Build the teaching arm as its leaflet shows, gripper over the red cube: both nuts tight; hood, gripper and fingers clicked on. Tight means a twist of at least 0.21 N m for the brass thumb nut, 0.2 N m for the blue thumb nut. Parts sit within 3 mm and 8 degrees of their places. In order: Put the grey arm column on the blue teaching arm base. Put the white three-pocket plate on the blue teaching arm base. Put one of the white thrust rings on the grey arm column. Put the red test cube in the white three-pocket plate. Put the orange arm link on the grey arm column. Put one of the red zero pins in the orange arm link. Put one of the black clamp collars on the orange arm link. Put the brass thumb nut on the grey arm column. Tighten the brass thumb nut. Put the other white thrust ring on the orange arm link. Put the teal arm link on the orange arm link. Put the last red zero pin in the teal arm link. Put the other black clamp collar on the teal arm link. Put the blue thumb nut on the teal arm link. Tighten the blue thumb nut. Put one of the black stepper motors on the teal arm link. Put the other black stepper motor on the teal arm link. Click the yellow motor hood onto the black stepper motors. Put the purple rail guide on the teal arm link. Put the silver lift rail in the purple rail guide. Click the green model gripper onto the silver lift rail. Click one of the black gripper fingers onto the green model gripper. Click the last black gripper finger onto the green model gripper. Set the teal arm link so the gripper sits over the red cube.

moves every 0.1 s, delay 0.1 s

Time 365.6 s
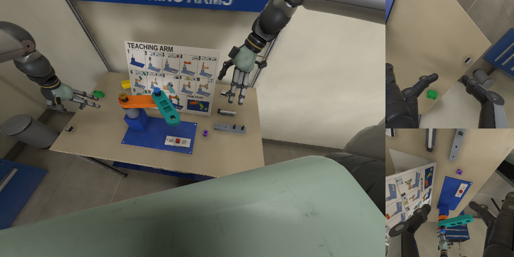C560 R531595355461591490522499402076t500453645i523603629m500546647r477603629e615522310 L361625348476597502415480451046t500532645i523397629m500469647r477398629e376530276

L467528496511464501500
R500499499 L467527496510467501500
L469526496509470501500
L472524497508474501500
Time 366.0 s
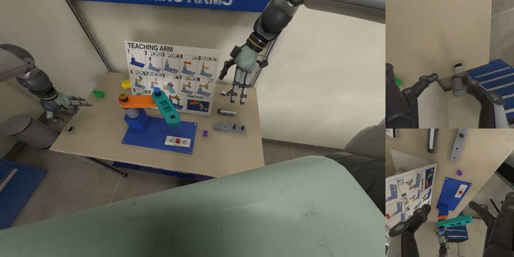C560 R532594356461591490523500403076t500453645i523603629m500546647r477603629e616522309 L346637346473596503452489413046t500532645i523397629m500469647r477398629e374541276

L475521498507479502500
L480517498506483502500
L484513498505487501500
L489509498504491500500
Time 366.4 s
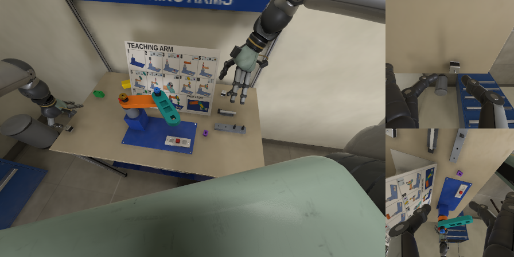C560 R532595356461591490523500403076t500453645i523603629m500546647r477603629e616522309 L336647346470595503482497402046t500532645i523397629m500469647r477398629e374549277

L493506498503495500500
L496503498501498501500
hold
L501499499500500500500
